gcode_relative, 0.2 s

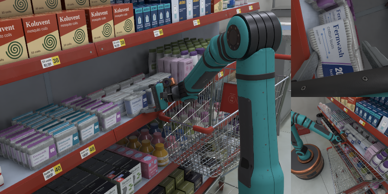R 662 284 887, 30 93 -20, 16 16 97, 90. Camera -689 404 1379, 94 -10 -33, -13 -99 -7

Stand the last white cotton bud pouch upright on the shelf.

G4 P0
